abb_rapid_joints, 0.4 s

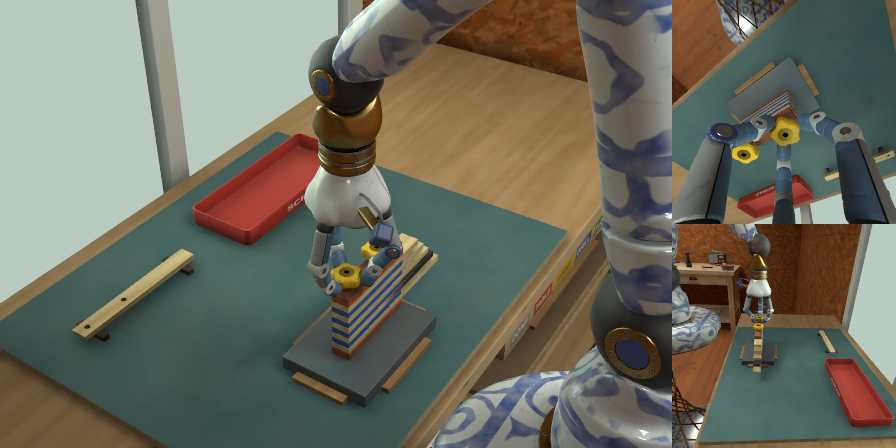R joints 7 11 -1 125 0 44 -33, 406 -48 1001, 0 -1 -100, 90 44 0, 29, tips 0 -21 147, 21 12 147, -19 11 146. Torso joints 577. Base. Camera -34 610 1638, 46 -67 -58, -83 -56 -1
MoveAbsJ [6.7,10.8,-1.0,125.4,-0.4,43.6,-33.4], vmax, fine, tool0;
g_MoveTo 29.1;
Set_thumb [0.0,-21.0,147.3];
Set_index [21.0,12.5,146.8];
Set_middle [-19.3,10.9,146.2];
Set_torso [577.2];
Set_base [0.0,0.0,0.0];

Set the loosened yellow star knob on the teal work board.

MoveAbsJ [9.5,9.7,1.9,124.9,-0.8,45.1,-54.7], vmax, fine, tool0;
g_MoveTo 13.9;
Set_thumb [0.0,-10.0,143.3];
Set_index [9.0,4.5,141.8];
Set_middle [-8.3,4.9,142.2];
Set_base [-0.1,0.1,0.0];
